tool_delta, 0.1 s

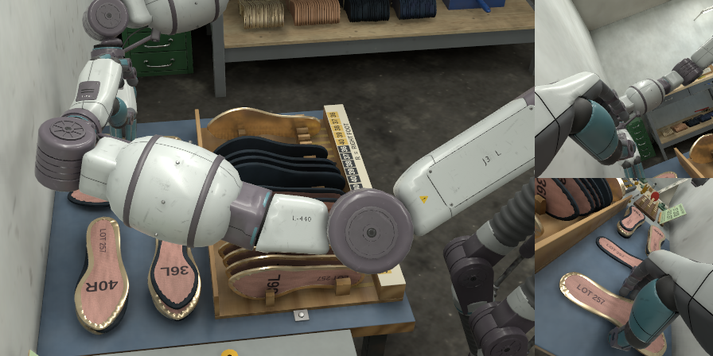R -285 980 1233, -5 100 -2, 17 -1 -99, 62, tips 21 12 154, 30 94 155, 6 96 154. L -236 761 1086, 17 68 71, 10 70 -70, 36, tips 21 -30 153, 30 -86 154, 6 -86 154. Base. Camera 993, 0 66 75, 100 -1 0

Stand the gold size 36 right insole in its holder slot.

R501500496500500500497t500500500i500493499m500500501 L499500500500501500501t500500500i500500500m500500500 B500500500
